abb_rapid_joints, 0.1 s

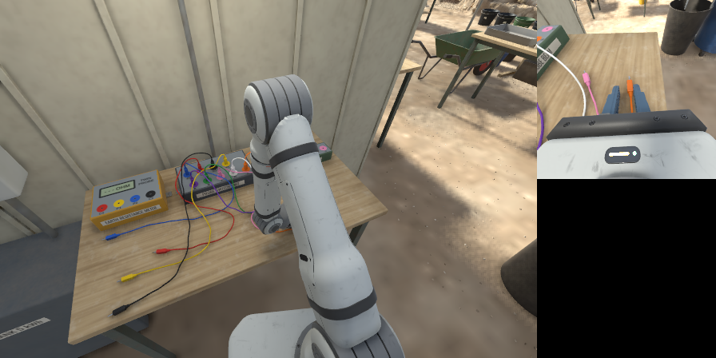R joints -18 46 134 -99 60 -1, 485 -64 40, 39 -77 -51, -89 -45 0, 24. Torso joints 500. Base. Camera 3 142 732, 69 -7 -72, -9 -100 0
MoveAbsJ [-17.6,45.5,133.8,-99.1,59.5,-0.6], vmax, fine, tool0;
g_MoveTo 23.9;
Set_torso [499.6];
Set_base [0.0,0.0,0.0];

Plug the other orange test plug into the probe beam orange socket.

MoveAbsJ [-13.6,47.4,133.4,-104.1,59.9,1.2], vmax, fine, tool0;
